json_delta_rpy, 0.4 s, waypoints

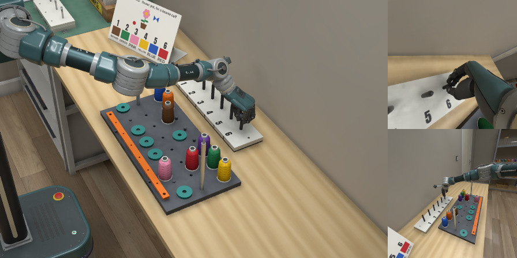R 718 -393 874, 0 0 -100, 73 -69 0, 5, tips 15 36 124, 24 56 126, 6 56 125, -10 41 61, -21 40 55. Base. Camera -129 -1621 2140, 35 66 -67, 89 -45 2

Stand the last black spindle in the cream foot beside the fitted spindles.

{"arm": {"position": {"x": -0.6, "y": -0.3, "z": 2.4}, "grip": 0.04, "thumb": {"thumb_x": -0.5, "thumb_y": -0.6, "thumb_z": 0.0}, "index": {"index_x": -0.1, "index_y": 0.0, "index_z": 0.0}, "middle": {"middle_x": 0.0, "middle_y": 0.0, "middle_z": -0.1}, "ring": {"ring_x": -0.1, "ring_y": -0.3, "ring_z": 0.2}, "little": {"little_x": 0.3, "little_y": 0.0, "little_z": -0.2}}, "base": {"forward": 0.2, "left": 0.0, "turn_left": 0.0}}
